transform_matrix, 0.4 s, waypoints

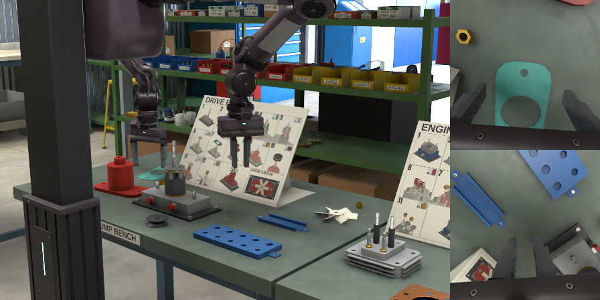R 286 -220 162, -1 0 -100, -83 56 1, 20. L 416 295 51, 0 0 -100, -29 96 0, 99. Base. Camera -908 -1270 574, 71 66 -23, 68 -74 -1
right matrix: -0.562 -0.827 -0.005 0.286 -0.827 0.562 0.002 -0.220 0.002 0.005 -1.000 0.162; gripper: 0.020
left matrix: -0.958 -0.286 -0.002 0.416 -0.286 0.958 0.003 0.295 0.001 0.004 -1.000 0.051; gripper: 0.099
base: 0.000 0.000 0.000

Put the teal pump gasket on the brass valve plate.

right matrix: -0.562 -0.827 -0.005 0.285 -0.827 0.562 0.002 -0.220 0.001 0.005 -1.000 0.163
left matrix: -0.958 -0.285 -0.002 0.417 -0.285 0.958 0.003 0.294 0.001 0.003 -1.000 0.010
